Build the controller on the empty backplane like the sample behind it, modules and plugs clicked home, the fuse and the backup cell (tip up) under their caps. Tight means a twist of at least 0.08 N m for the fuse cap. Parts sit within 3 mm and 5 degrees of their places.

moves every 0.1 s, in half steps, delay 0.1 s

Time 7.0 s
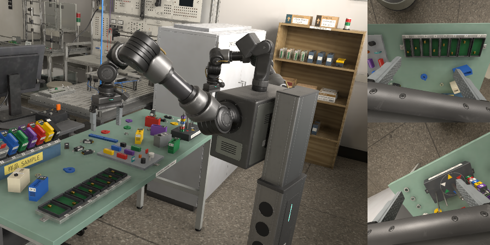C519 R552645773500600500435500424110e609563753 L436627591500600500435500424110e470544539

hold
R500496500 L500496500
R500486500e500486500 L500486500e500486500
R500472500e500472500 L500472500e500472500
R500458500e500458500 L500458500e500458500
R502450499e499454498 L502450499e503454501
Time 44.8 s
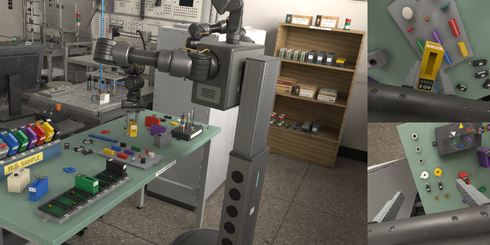C519 R521618820500600500455500411110e579531824 L450657685499600501407500464032e425561636

L481500358497462499500
L480500360500462500500e532502344
L482500359500462500500e546498337
L482498359500464500500
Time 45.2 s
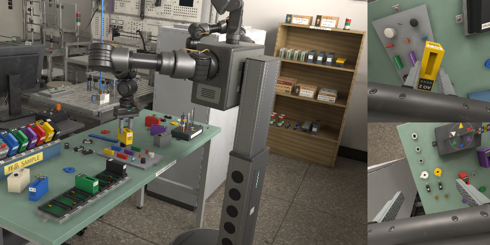C519 R521618820500600500455500411110e579531824 L446657660500600500418500443032e428562605

L482498359498464501500
L480502360498462501500
L480504365498462501500
L483510378500468500500
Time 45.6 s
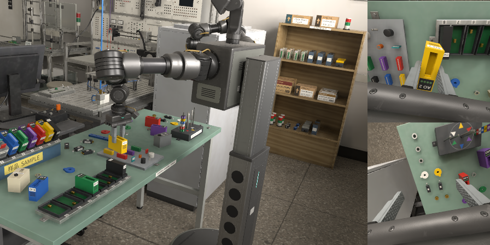C519 R521618820500600500455500411110e579531824 L442657632500600500435500424032e443564573

L488518398500474500500
L490542439498484501500
L495562478
L497570499
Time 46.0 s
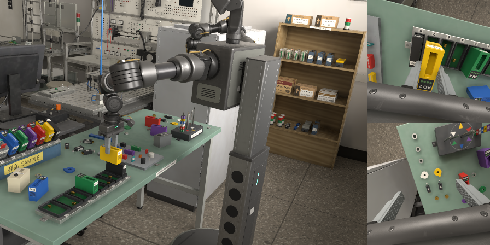C519 R521618820500600500455500411110e579531824 L439662607500600500454500411032e458568556

L499560503500500500500
L500536500
L502512499
hold
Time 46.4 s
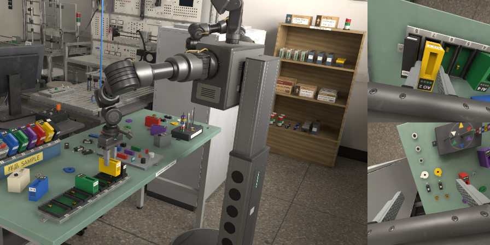C519 R521618820501600500455500411110e579531824 L438674607500600499454500411032e454570560

hold
hold
hold
L500510500
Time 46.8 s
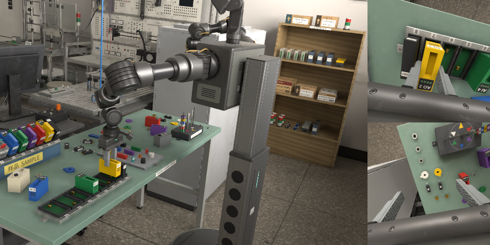C519 R521618820500600500455500411110e579531824 L438674607500600500454500411032e454570560

L500520500
L500524500
L500522500
L500520500e497514508
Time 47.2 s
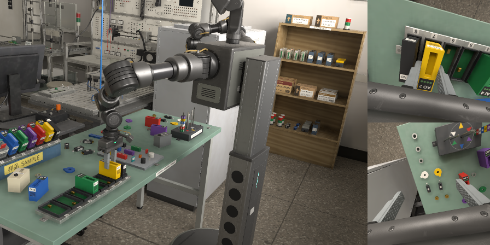C519 R521618820500600500455500411110e579531824 L438677607500600500454500411032e453571561

L500520500
L500526500
L498530501
L498530501501500497500
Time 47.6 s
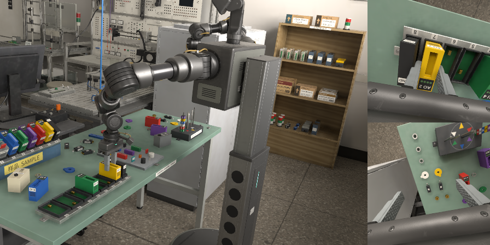C519 R522618820500600500455500411110e579531824 L439679607499600499454499411032e453572562

hold
hold
L500518500
L500512500
L500504500
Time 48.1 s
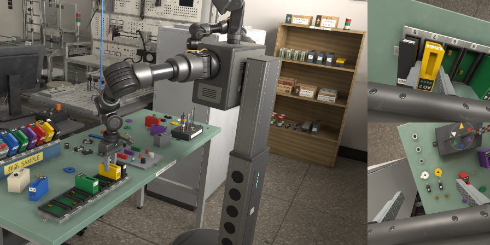C519 R522618820500600500455500411110e579531824 L439680607499600499454499411032e452572562

L500498500
hold
L498496501
hold
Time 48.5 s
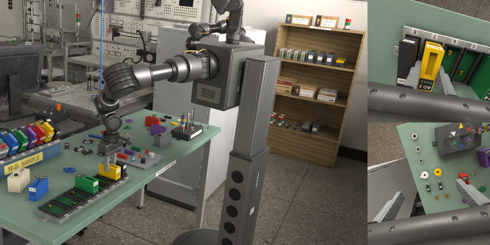C519 R521618820500600500455500411110e579531824 L438680607500600500454500411032e453572561

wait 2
L500498500500500500510
L500500500500500500507
hold
L500496500
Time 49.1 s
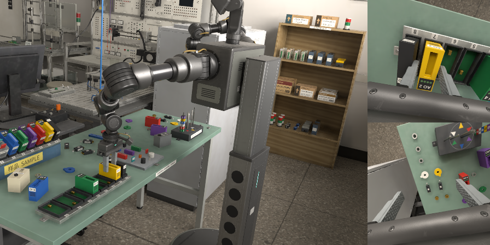C519 R521618820500600500455500411110e579531824 L438680607500600500454500411040e453572561

L500476500
L501454502500502500500
L506432515500508500500
L510422533500518500527
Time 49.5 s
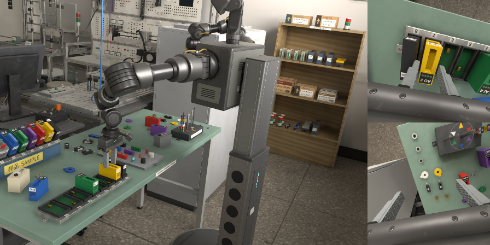C519 R521618820501600500455500411110e579531824 L438674608500600500453500411039e454571560

L519432568500536500500
L527452600499554498500e431488572
L533474623499566498500e408488608
L534488631499572498500
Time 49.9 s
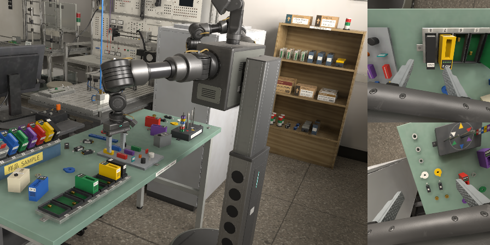C519 R521618820500600500455500411110e579531824 L443661622500600500431500428066e449569565

L538498632500572500500
L538500630500572500500
L538500630502572499500
L538500632502570499500e452488670
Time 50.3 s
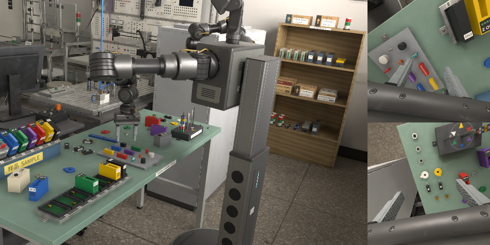C519 R521618820500600500455500411110e579531824 L450661649500600499404500471066e431568594

L537500633502572499500e467476674
L536498631500572500500e484480671
L538500630500570500500e500496658
Re500498500 L538500630500570500500e513502647
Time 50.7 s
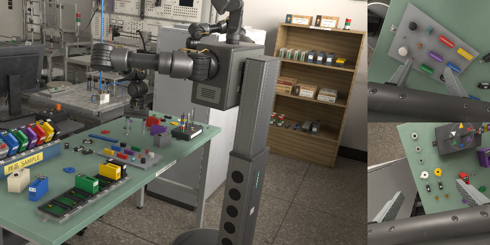C519 R521618820500600500455500411110e579531823 L458661675500600499402500521066e425566628

L537500628502570499500e523502636
L535500629502570499500e531500629
L536500631502572499500e540498625
L537500633500572500500e548496623
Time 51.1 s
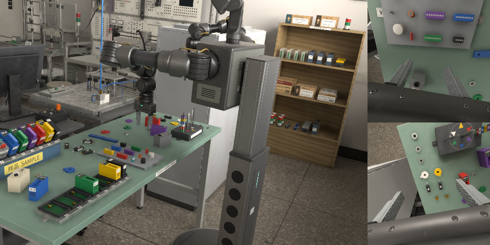C519 R521618820500600500455500411110e579531823 L465661702500600499424501565066e429566657

L538500630501572502500e556494617
L538500630503572501500e564494610
L535498629502572499500e569490603
L534502627502570499500
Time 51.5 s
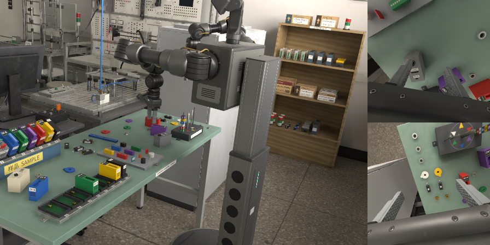C519 R521618820500600500455500411110e579531823 L472661725500600499459501591066e440565681

L533506625501568502500
L530510618503564501500
L525520592503552501500
L517526563503536501500
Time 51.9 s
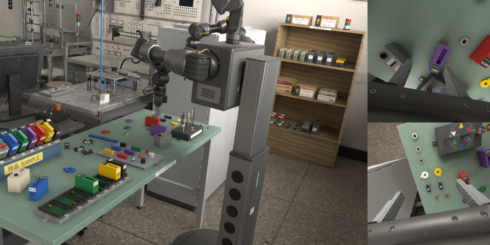C519 R521618820500600500455500411110e579531823 L479663753500600500510500599066e457565701

L507520532500518500500
L500510509500506500500
L497502499
hold
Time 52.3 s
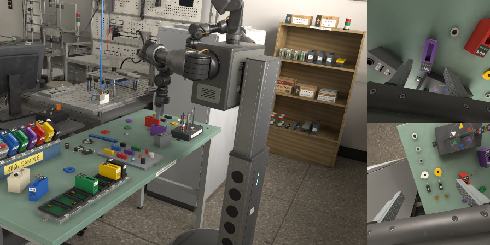C519 R521618820500600500455500411110e579531823 L481666759500600499522501597066e466567707

hold
hold
L499522498
L499546498500500500484
L499564498
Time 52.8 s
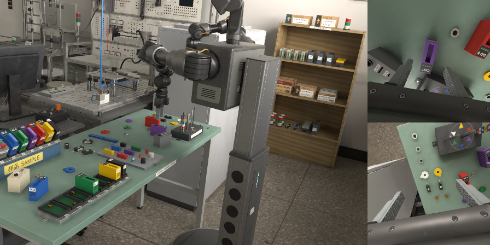C519 R521618820500600500455500411110e579531823 L481667759500600500522500598066e466568707

L500564500
L500558500e511556500
L502546499e507554495
L499528498e504530494
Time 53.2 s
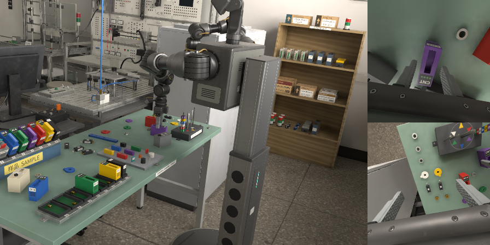C519 R521618820500600500455500411110e579531823 L481681759500600499522501598050e468579708

Le501512497
hold
L502500499500500500473
hold
